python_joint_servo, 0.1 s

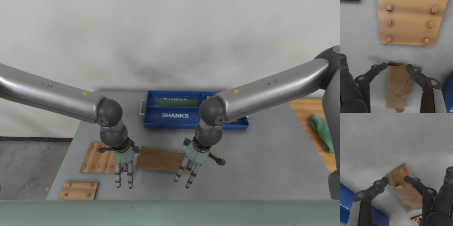R joints 92 28 -114 133 -67 -14 40, 319 -94 66, -2 7 -100, -88 48 6, 34, tips 0 -27 145, 23 102 129, 0 25 147, -23 103 129. L joints 95 36 -122 135 -66 -16 1, 323 166 53, -2 0 -100, 100 -5 -2, 41, tips 0 30 145, 23 -103 129, 0 -28 147, -23 -103 129. Torso joints 814. Base. Head 0 54. Camera 128 0 671, 58 0 -81, 0 -100 0
right.servo_j([1.606, 0.494, -1.989, 2.329, -1.171, -0.244, 0.699])
right.gripper.move(0.034)
right.move_thumb(0.000, -0.027, 0.145)
right.move_index(0.023, 0.102, 0.129)
right.move_middle(0.000, 0.025, 0.147)
right.move_ring(-0.023, 0.103, 0.129)
left.servo_j([1.658, 0.631, -2.121, 2.356, -1.158, -0.278, 0.022])
left.gripper.move(0.041)
left.move_thumb(0.000, 0.030, 0.145)
left.move_index(0.023, -0.103, 0.129)
left.move_middle(0.000, -0.028, 0.147)
left.move_ring(-0.023, -0.103, 0.129)
torso.move(0.814)
base.move(0.000, 0.000, 0.000)
head.move(-0.001, 0.949)

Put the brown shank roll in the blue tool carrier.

right.servo_j([1.606, 0.517, -1.986, 2.338, -1.148, -0.253, 0.836])
right.gripper.move(0.031)
right.move_thumb(0.000, -0.025, 0.145)
right.move_index(0.023, 0.103, 0.129)
right.move_middle(0.000, 0.024, 0.147)
right.move_ring(-0.023, 0.103, 0.128)
left.servo_j([1.656, 0.630, -2.122, 2.354, -1.157, -0.280, 0.021])
left.move_ring(-0.023, -0.102, 0.129)
torso.move(0.815)
head.move(-0.003, 0.949)
